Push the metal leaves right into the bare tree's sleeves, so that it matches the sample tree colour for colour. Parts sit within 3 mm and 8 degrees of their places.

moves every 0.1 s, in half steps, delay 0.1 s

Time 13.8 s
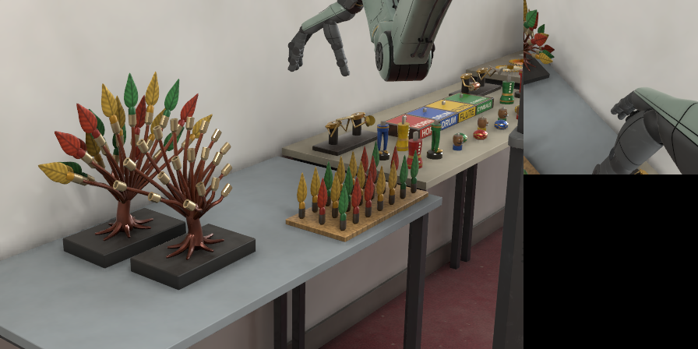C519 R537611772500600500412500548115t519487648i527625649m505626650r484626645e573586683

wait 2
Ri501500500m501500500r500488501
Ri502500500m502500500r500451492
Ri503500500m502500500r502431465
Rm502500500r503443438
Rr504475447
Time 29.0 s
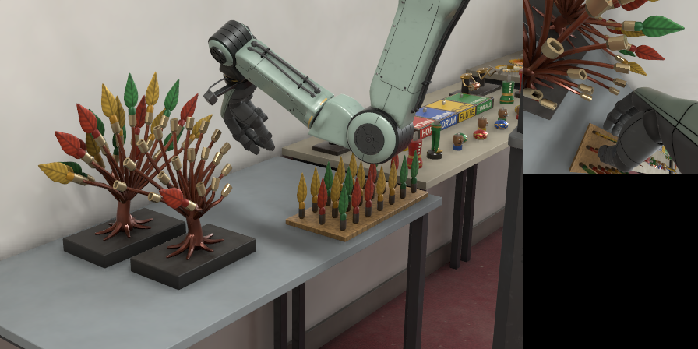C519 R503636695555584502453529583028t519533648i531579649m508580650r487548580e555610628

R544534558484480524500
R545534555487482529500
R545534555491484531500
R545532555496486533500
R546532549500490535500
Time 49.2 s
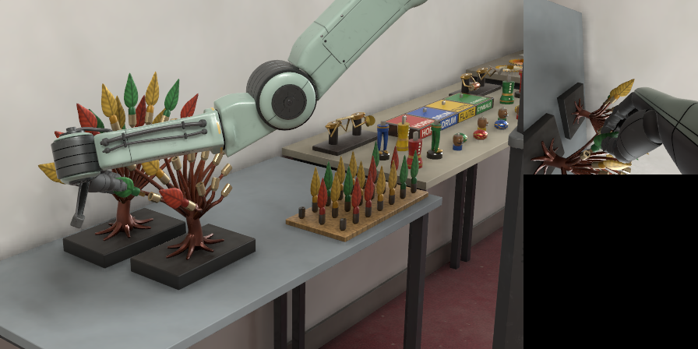C519 R432635634552549570421498561000t519546648i530565650m508564650r487552568e509584596

R504504502497496499500
R509504504496494498500
R510504506499494498500
R510504506499496498500
R509504507499496498500
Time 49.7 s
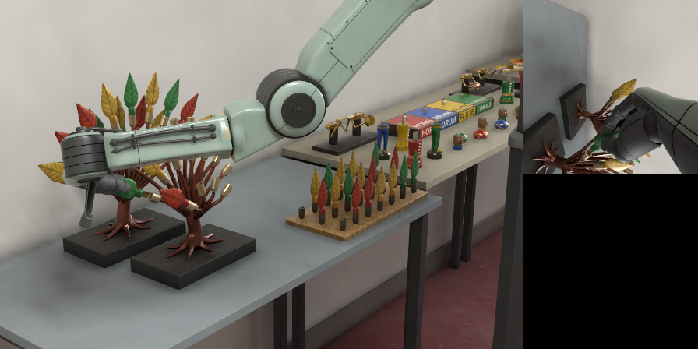C519 R433637635551549571419500558000t519546648i530565650m508564650r487552568e513588598

R507506508
R506506506
R506506506
R507506508
R507506508
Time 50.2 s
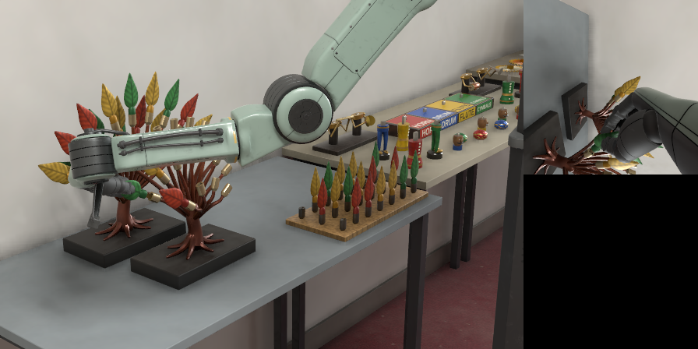C519 R435638637550549571418501557000t519546648i530565650m508564650r487552568e516590599

R507506508
R507504508t499509498
R507504508
R505506509
R505506509
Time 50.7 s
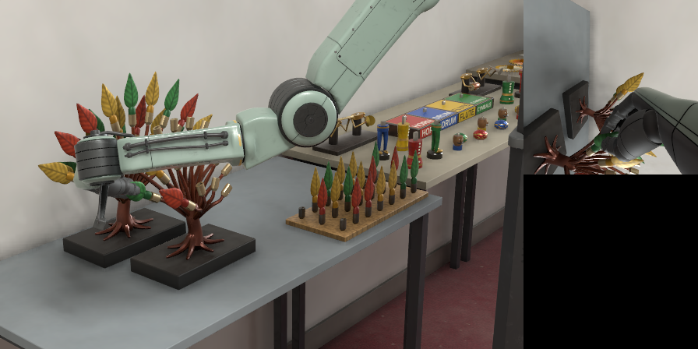C519 R437640639550549571418501557000t519545649i530565649m508564650r487552568e518592600

R506504506
hold
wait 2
Rt500505498i500498499m500497498
R504504502t500501500i500499500m500499500
Rt500499500i500501500m500501500
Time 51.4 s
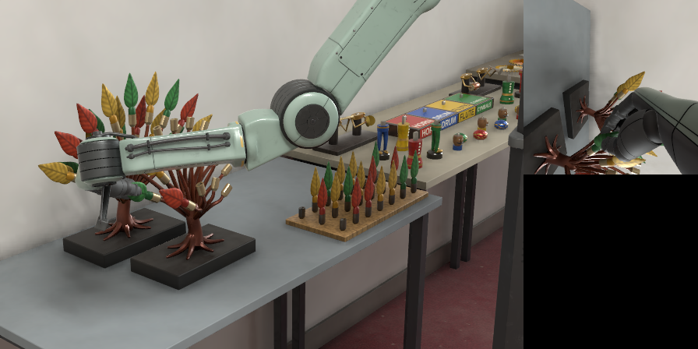C519 R438640640549549571418500557000t519545649i530565649m508564650r487552568e519593601

hold
Rt500499500i500501500m500501500
Ri500501500m500501500
Rt500496500i500505500m500505500
Rt501495500i500506500m500506500r500498505
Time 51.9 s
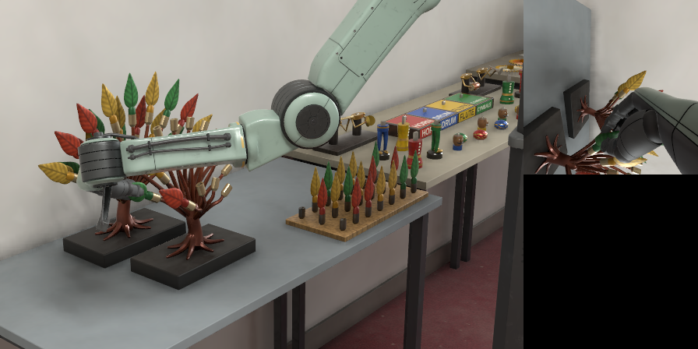C519 R438641640550549571418501557004t519543649i530567650m508566650r487552568e519593601

Rt501497500i500504500r500497508
R497496495t501500500i500501500r500497508
R485486483t500498500i500503500m500504500r500499506
R476470472501502502500t500494500i500506501m500507500r500499504
R477448477500506504500t500493500i500507501m500507500
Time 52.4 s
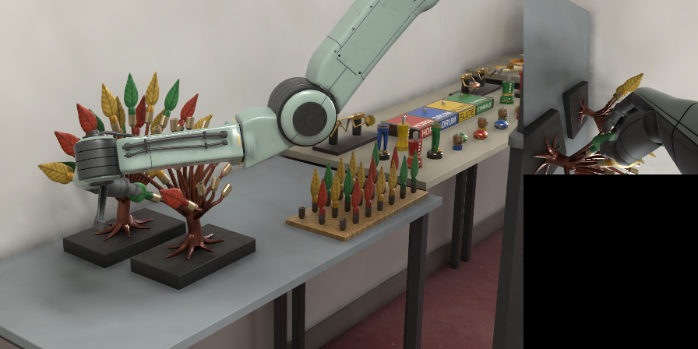C519 R436638638550549571418500557016t519539649i530574650m508574650r487549578e517592600

R489430493501512509500i500504500
R508418516503520510500r500500501
R523412538506526506500
R536420556508528502500
R544436569509528499500
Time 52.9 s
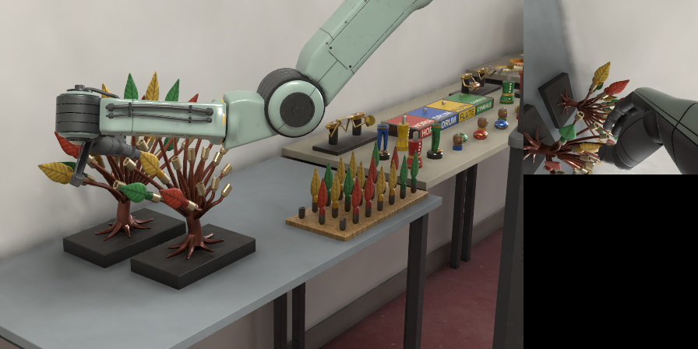C519 R437618640557551564429493570027t519533649i530579650m508579650r487548580e512588600

R552452579508528498500
R556464585507528496500
R559476591504526495500
R559484591501524495500
R561492590499522494500
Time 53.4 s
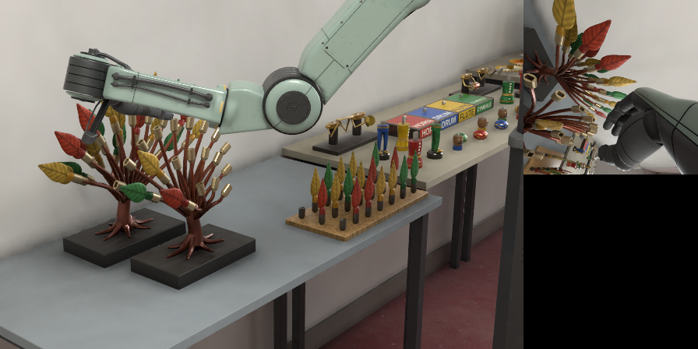C519 R453607663573547549448491585027t519533649i530579650m508579650r487548580e513590610

R562500589496520493500
R562506589493518492500
R563510586489518493500
R565514585483516491500
R566520584480514493500
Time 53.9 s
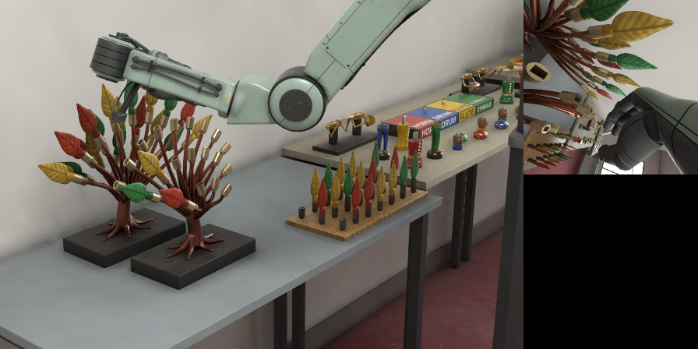C519 R471607686584545531465501594027t519533649i530579650m508579650r487548580e518593624

R565524582476512496500
R567526581475510497500
R568528578474508499500
R568532578471506501500
R569532576468504505500
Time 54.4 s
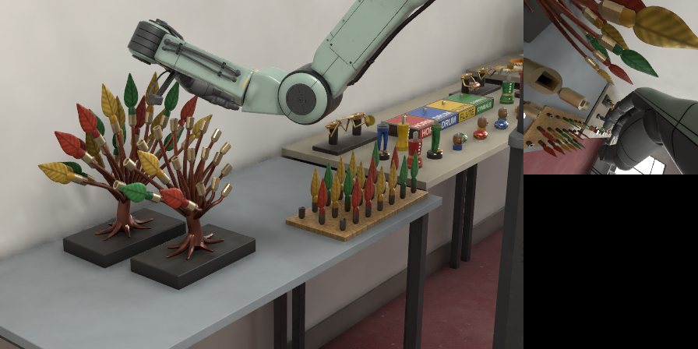C519 R488614706588547512475523594027t519533649i530579650m508579650r487548580e524594638

R569532576469502507500
R570534575470498509500
R571536572470496513500
R571536572473496516500
R573534571474494518500
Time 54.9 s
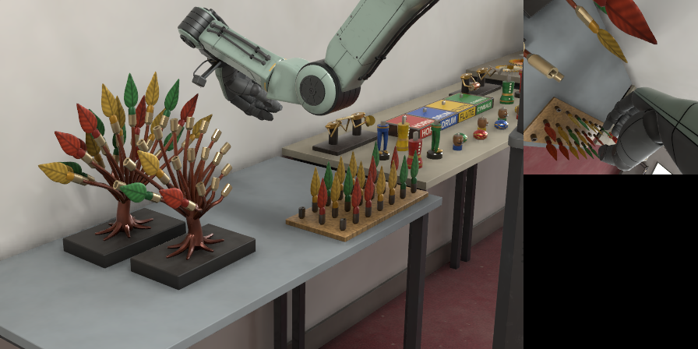C519 R509625729584555494473551582027t519533649i530579650m508579650r487548580e533594652

R574534570476490519500
R573534568479490524500
R575534567483488526500
R577534566487488529500
R578534565491488528500
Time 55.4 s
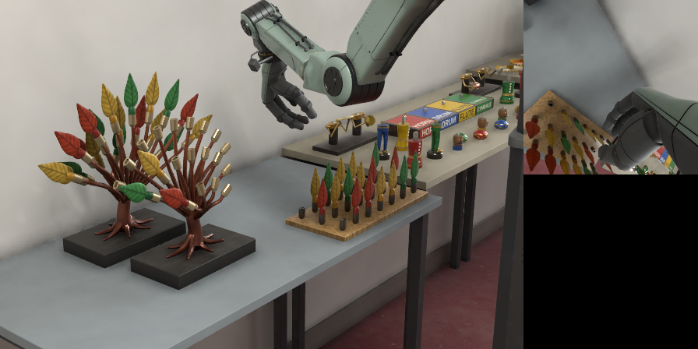C519 R529636748571569488454559566027t519533649i530579650m508579650r487548580e546593665

R580532564497486530500
R581532561502486534500
R583532560506488534500
R582530558511492533500
R581530554515494533500
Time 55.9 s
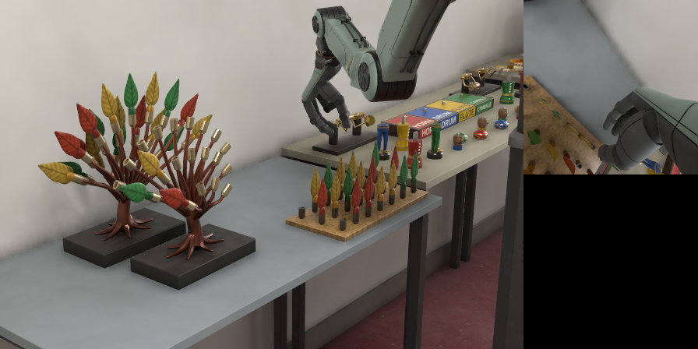C519 R551646766549587494431542559027t519533649i530579650m508579650r487548580e564593672

R578528549520496533500
R576524545523498531500
R570522540524502525500
R559520532524504521500
R541516522518504515500
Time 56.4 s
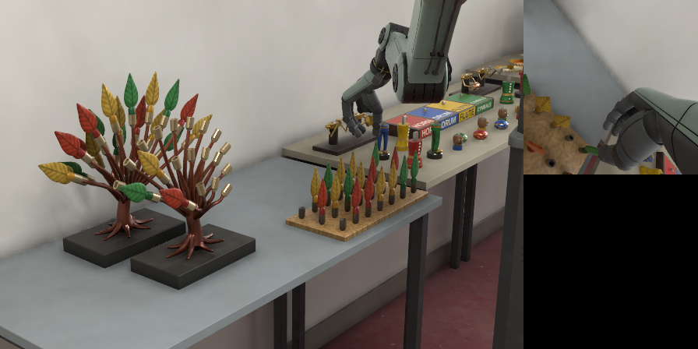C519 R570653780522597513423510563027t519533649i530579650m508579650r487548580e580595672

R526510512512504509500
R512504504
hold
R497500499500500500500
hold
R498504501t500504500i500498500m500497500
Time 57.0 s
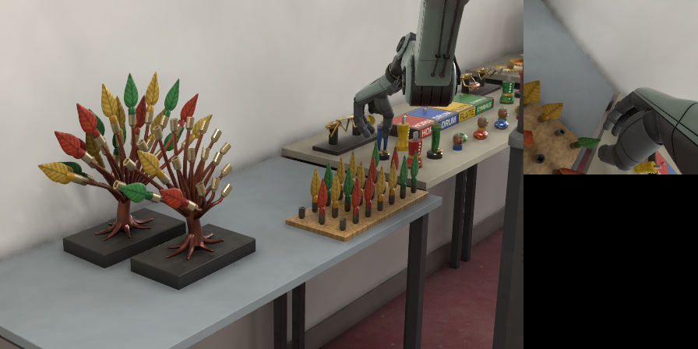C519 R575654783517597520424500565027t519533649i530579650m508579650r487548580e584596670

R498520501t500507500i500495500m500495500
R496536500m500495500
R496546500501500502500t500506500i500495500m501495500
R498548501t500505500i500495500m501495500
R502540499t500505500i500495500m500495500
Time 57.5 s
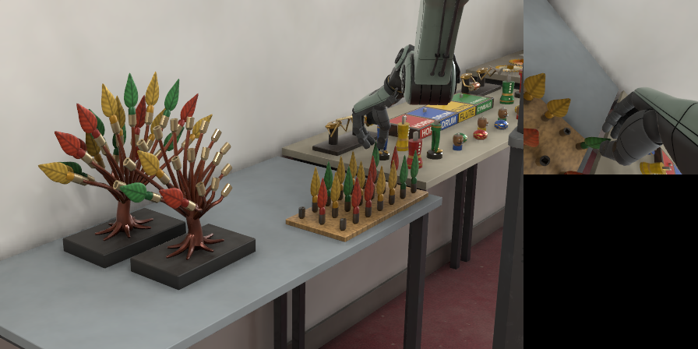C519 R574663783516597520424500565013t519541649i531573650m508573650r487548580e584595671

R500526500t500505500i500495500m500494500
R500512500t500505500i500495500m500494500
Rt500506500i500495500m500494500
Rt500501499i500494499m500499499
Rt500506498i500498499m499498498r500500499
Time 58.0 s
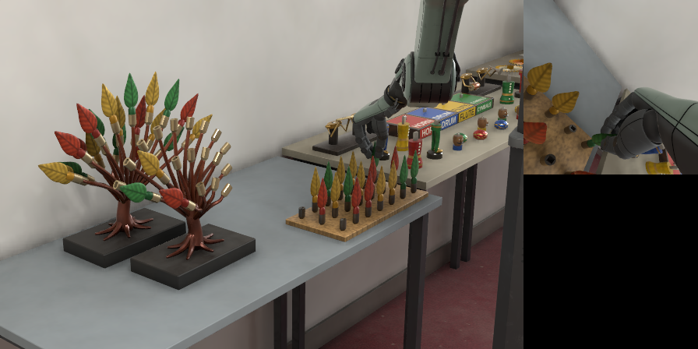C519 R574668783516597520424499565001t519545650i531566651m509566651r487548580e584595672

R500494500t501510496i499498498m499496497r500500497
R500474500t501513496i499498499m499494498r500500496
R495454499499502503500i499496498r500500496
R480448491500508512500i499494498r500500496
R464452482499510522500t501510497r500500497
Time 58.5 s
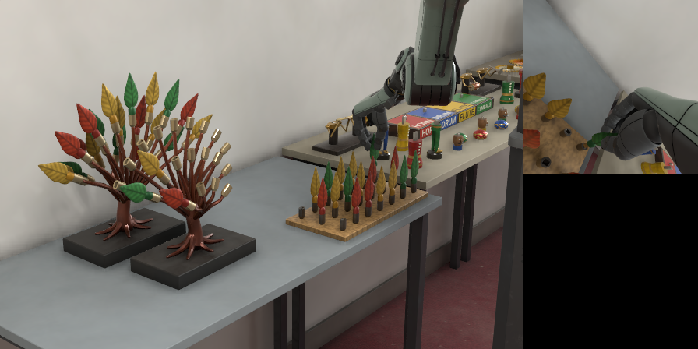C519 R573661783514597520425498566000t520547649i531566650m508565650r487548575e584596671

R446458472497510530500r500500497
R434460463494510534500r500501497
R428466450489506532500
R427470441487502529500r500501497
R428476434485498525500
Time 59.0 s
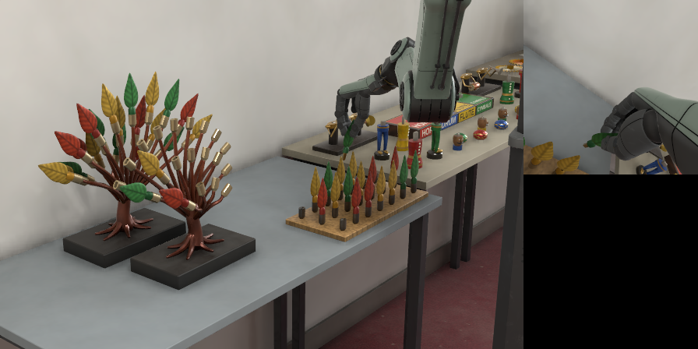C519 R556650772489598514433482572000t520547649i531566650m508565650r487549570e582602661

R432480429483496522500
R435482427482494520500r500502499
R434484425481492518500
R438486423480492517500
R439486422480492514500
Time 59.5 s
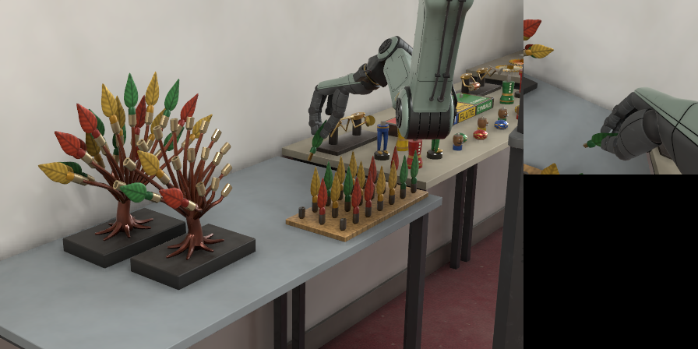C519 R536644751470595497434481572000t520547649i531566650m508565650r487551568e579607650

R438484420480490514500
R440486419479490512500
R442488418481492511500
R442488418481492511500
R442488418480490510500
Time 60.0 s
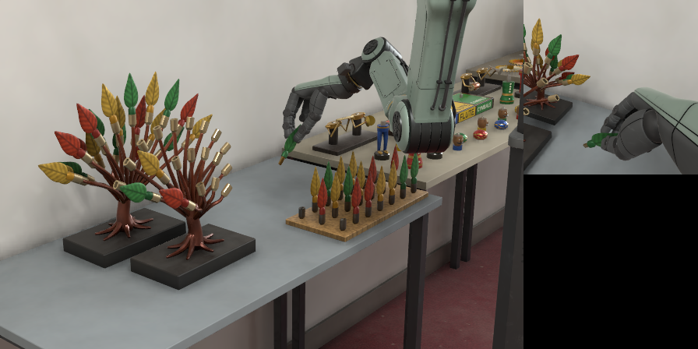C519 R519640728461589478430486570000t520547649i531566650m508565650r487551568e576610640

R444488417482490509500
R444490417482492506500
R445494419482494506500
R446498421482496506500
R451502429486498504500
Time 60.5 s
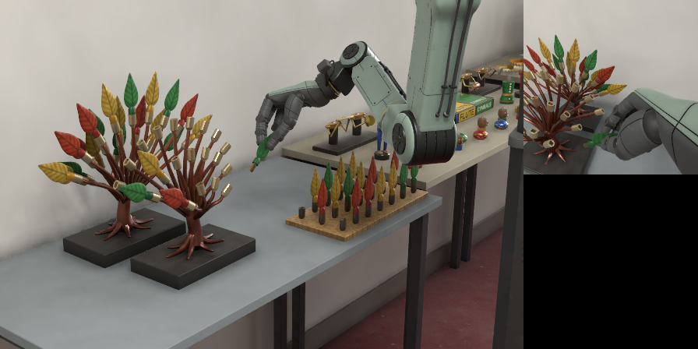C519 R504637704458582461426493567000t520547649i531566650m508565650r487551568e575612629

R462506448489500502500
R476506468492502502500
R490504487
hold
R500500500
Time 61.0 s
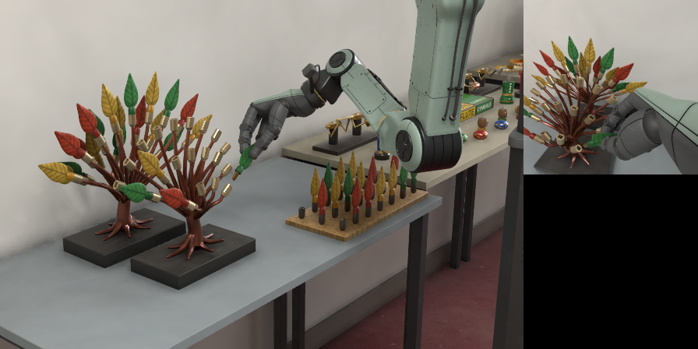C519 R496638693456578455426497567000t520547649i531566650m508565650r487551568e575613622

hold
R500500500
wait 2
R500500500500498500500
R500502496502498503500
R499506491503498505500
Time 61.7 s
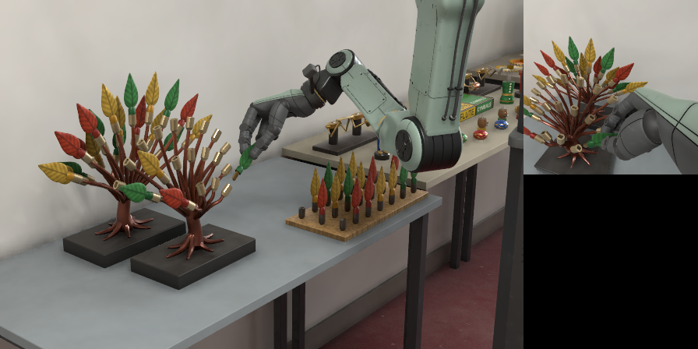C519 R496638693456578455426497567000t520547649i531566650m508565650r487551568e575613623

R498506489504498507500
R498506489504496507500
R498506492
R496506493
R493506492
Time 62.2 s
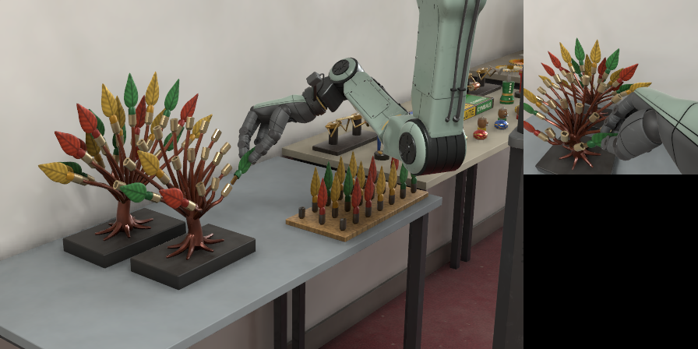C519 R495640691454577456424491565000t520547649i531566650m508565650r487551568e576613620

R493506492
R495506491
R495506491501500502500
R494506494
R494506494
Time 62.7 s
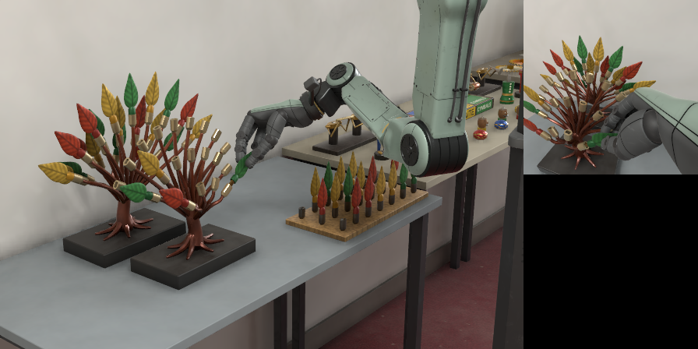C519 R494642689453577457424491565000t520547649i531566650m508565650r487551568e577613618

R493506492
R493506492
R496506493
R497506495
R498504497
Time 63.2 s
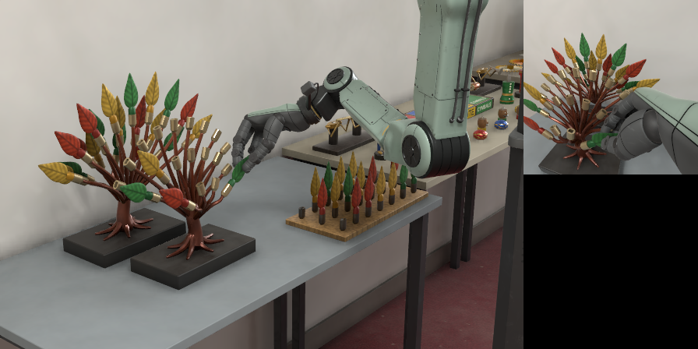C519 R492643687453577457424491565000t520547649i531566650m508565650r487551568e577613617

hold
hold
Rt500509497m500496497
R500502496t500504499i499498499m500498499
Rt500499500i500501500m500500501
Rm500501500
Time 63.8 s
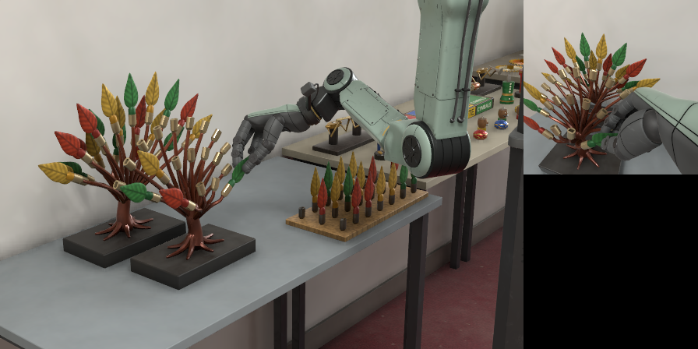C519 R492644687453577457424490565000t519547649i531566650m508566650r487551568e577614616

R499502498t500499500i500501500
Ri500501500m500501500
Rt500498500i500503500m500502500
Rt500494500i500505500m500506500r500499502
Rt500495500r500498506
